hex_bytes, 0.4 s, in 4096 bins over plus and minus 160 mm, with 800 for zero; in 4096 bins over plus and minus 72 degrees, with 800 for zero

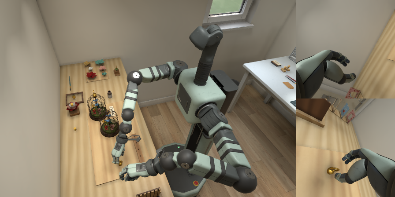R -124 1030 525, 0 100 0, -46 0 -89, 40, tips 13 13 104, 20 66 105, 5 65 105, -8 34 55. L -53 810 326, -39 91 -15, 92 40 1, 32, tips 12 -17 104, 20 -62 105, 6 -62 105, -8 -33 55. Base. Camera 1113, 3 71 70, 100 -4 0

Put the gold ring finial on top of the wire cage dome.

8017F6928800800800815800800800800800800800800800800800800800800800800800800992800800800800800800800800800800800800800800800
